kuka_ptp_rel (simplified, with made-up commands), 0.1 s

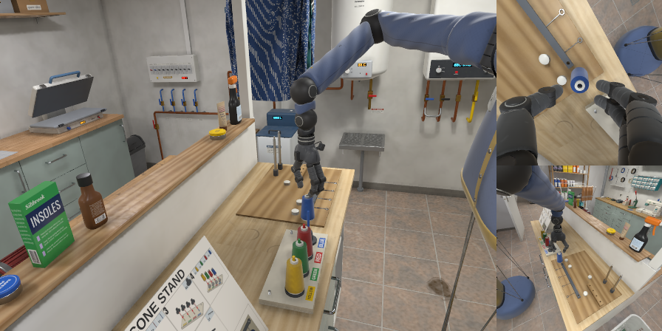R joints 102 56 -124 120 -67 -6 11, 610 -358 1003, -1 -1 -100, -77 64 0, 58, tips 0 -41 177, 15 39 178, -15 39 178. Torso joints 884. Base. Camera 376 784 1600, 35 -85 -39, -94 -35 -7

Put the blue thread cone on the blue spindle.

PTP_REL {A1 -0.40, A2 -0.06, A3 -0.06, A4 -0.26, A5 0.29, A6 -0.26, A7 -0.21}
GRIP(55.7)
SET_thumb({thumb_x 0.0, thumb_y 3.4, thumb_z 0.0})
SET_index({index_x 0.0, index_y -2.1, index_z 0.0})
SET_middle({middle_x 0.0, middle_y -2.5, middle_z 0.0})
